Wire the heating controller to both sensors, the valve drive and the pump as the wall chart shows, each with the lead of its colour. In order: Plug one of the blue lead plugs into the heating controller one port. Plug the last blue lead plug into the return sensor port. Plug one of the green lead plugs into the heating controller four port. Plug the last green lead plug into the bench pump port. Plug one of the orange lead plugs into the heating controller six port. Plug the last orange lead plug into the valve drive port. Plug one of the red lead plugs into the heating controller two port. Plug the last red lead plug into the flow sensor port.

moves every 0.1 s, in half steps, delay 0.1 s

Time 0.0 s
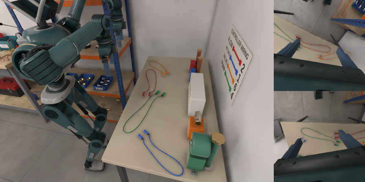C540 R455597414499600500500500600110e423552348 L464592485500600499501501600110e415514538

hold
B501499498
B505495494
B511489487
B516482480
B521477474
B524473469
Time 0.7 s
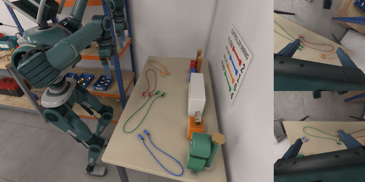C540 R458597407499600499504501600110e423552341 L469592478500600499504501600110e422514532

B528469464
B530466460
B533463458
B534461456
B535460455
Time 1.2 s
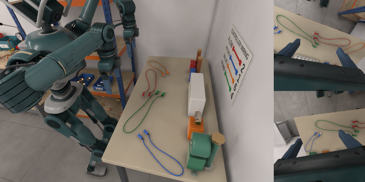C540 R464597378499600500517500599110e421552317 L484592446500600499517501599110e445514507

B534461455
B533463457
B531465460
B529468463
B525471467
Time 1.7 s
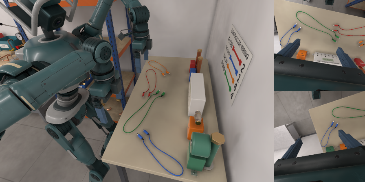C540 R466597342499600500532500595110e414552289 L497592406500600499533501595110e468514472

B521476472
B517481478
B513487484
B507493491
hold
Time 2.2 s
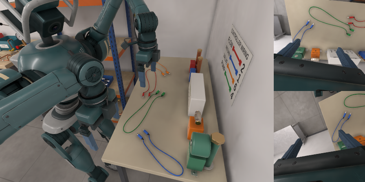C540 R465597320499600500541500591110e408552273 L501592381500600499541500591110e479514450

hold
hold
hold
hold
hold
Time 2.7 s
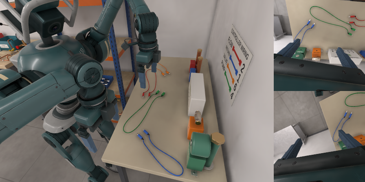C540 R465597320499600500542500591110e408552272 L502592380500600499542501591110e479514449

hold
R500498500 L500498500
R500486500e500486500 L500486500e500486500
R500468500e500468500 L500468500e500468500
R500454500e500456500 L500454500e500456500
R500448500e500454500 L500448500e498456501
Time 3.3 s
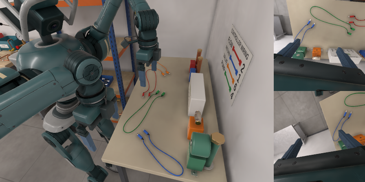C540 R465594319499600500542500591110e408549272 L502588380500600499542501591110e479510449

R500450500e501454502 L500450500e498458501
R500458500e500458500 L500458500e500458500
R500474500e501464497 L500472500e503460498
R500490500 L500490500
hold
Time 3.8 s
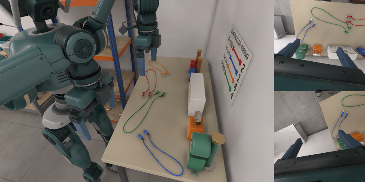C540 R465582319499600500542500591110e408538272 L502577380500600499542501591110e479499449

hold
hold
hold
L501514497499490498460e507506501
L502532495498476497460e517512497
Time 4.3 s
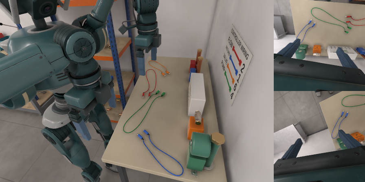C540 R464582319499600500542500591110e408537272 L502577380500600499542501591110e480499449

L501554493499460494460e526520492
L502568492500446491460e531524485
L501574490499436489460e533528477
L500574488498430488460e531528469
L499572489499428487460e528530461
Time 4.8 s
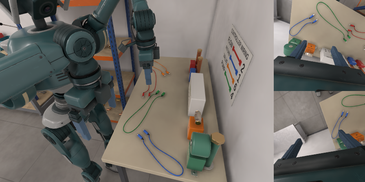C540 R464582319499600500542500591110e408537272 L502591378506600500505500600069e486504446

L498570492502428487466e530536455
L498566492505430488500e533542453
L497564490506430490500e535550452
L499564489506428490500e532556452
L497564490506428490500e523552448
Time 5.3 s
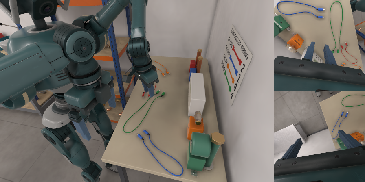C540 R464582319499600500542500591110e408537272 L501609376514599510444500583026e494514434

L494564490507428492500e521554447
L494564490508428493500e518558446
L496564489509430495500e520568454
L496564489511430496500e517572458
L494566485511430499500e517580465
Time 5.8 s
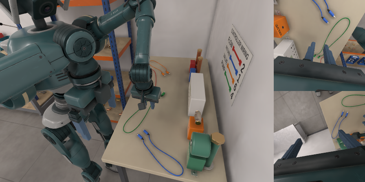C540 R464582319499600500542500591110e408537272 L500626373509596525406500533026e500530421

L493568483511430499500e514584469
L493570483510430501500e515592478
L495572482510430501500e507584480
L496576484508432502500e503584480
Re500500500 L496572481508440502500e500586488
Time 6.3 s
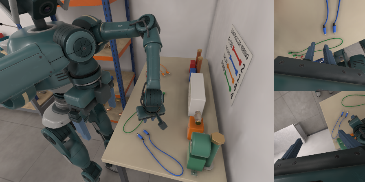C540 R465582319499600500542500591110e408537272 L498644369489593535405500469026e504552413

L497558486506454503500e499574494
L499544489504468502500
L499522494501484502500
hold
L500500500
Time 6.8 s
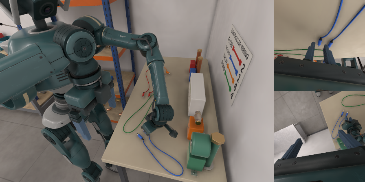C540 R465582319499600500542500591110e408538272 L498658366473590533423500437026e503568411

hold
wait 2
L492514507
L485528513500498500500
L486534515
L491528512
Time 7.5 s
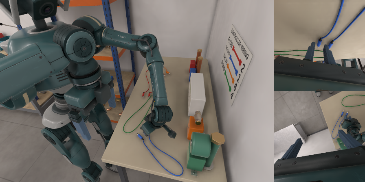C540 R464582319499600500542500591110e408538272 L496661367473591533423500436026e503569411

L493522508
L494516506
hold
hold
L500502500500500500474
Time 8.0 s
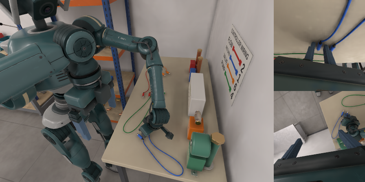C540 R464582319499600500542500591110e408538272 L494666369473591533423500436026e503572412

hold
hold
hold
hold
hold
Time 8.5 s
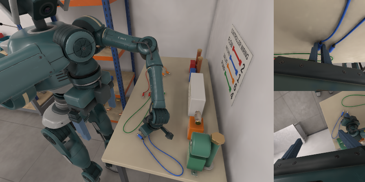C540 R464582319499600500542500591110e408538272 L494666369473591532423500436011e503572412

hold
hold
L508476514500506500500
L519450529500518500500
L538446554500540500500
L551462577500560500500e522466552
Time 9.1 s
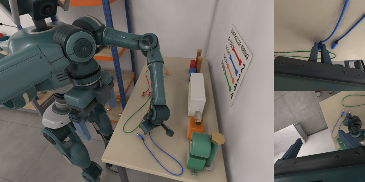C540 R465582319499600500542500591110e408538272 L496661372475591534420500440011e505567415

L560478586500570500500e521476562
L560490586500572500500e520488564
L558496582502572499500e517494566
L556498579502574499500e515498574
L554496575502574499500e510496579
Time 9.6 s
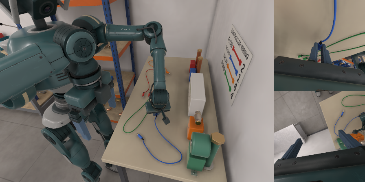C540 R464582319499600500542500591110e408537272 L511655393499591542400500497011e510561431

L552498572501574502500e507502590
L551498570501574502500e502504600
L551498570500574500500e495504604
L551498570500574500500e487506611
L553498569500574500500e477508617
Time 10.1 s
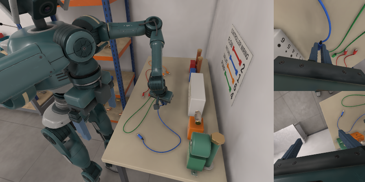C540 R465582319499600500542500591110e408537272 L526655414527591531424500565011e510562461

Re499502498 L553498569502574499500e464510619
L551498570502572499500e452510619
L550498573500572500500e440510617
L555498577500574500500e431508610
L562498577500574500500
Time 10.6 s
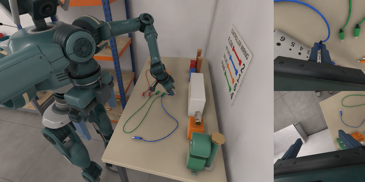C540 R464582319499600500542500591110e408538272 L539654432541591508480500598011e497564492

L567502573500568500500
L566504555502550499500
L557504536502532499500e492506507
L535502517502516499500e498508501
L513502506
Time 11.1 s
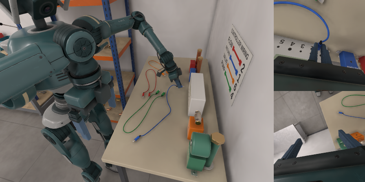C540 R465582319499600500542500591110e408538272 L555655447541591489525500597011e490564500

hold
hold
L510498506
L521498513499500503500
L524498510
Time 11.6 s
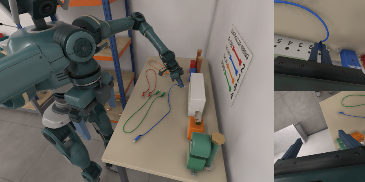C540 R464582319499600500542500591110e408537272 L557655448541591489526500597011e491564499

L522500502
L519500496
L519500494
L521498493
L526498492
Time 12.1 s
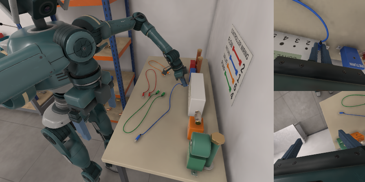C540 R464582319499600500542500591110e408537272 L562654448540591489526500597011e493564497

L530498492
L530500492
hold
L519500494
L508498498
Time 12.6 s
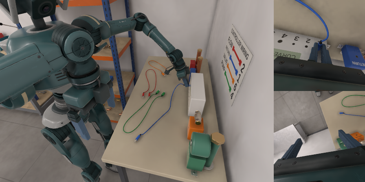C540 R464582320499600500542500591110e408537272 L565655448538592490526500597011e495565494

L497498499
L496498500
hold
hold
hold
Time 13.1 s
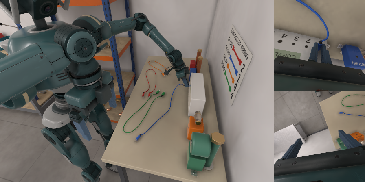C540 R465582319499600500542500591110e408538272 L565655448540591489526500597011e494565496

L497498499500502500518
hold
L496498500
hold
L498498501
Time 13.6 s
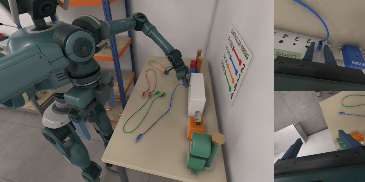C540 R464582319499600500542500591110e408537272 L564654448540591489527500596029e494565496

L490480503
L478460506
L465444511
L452436513
L446440514
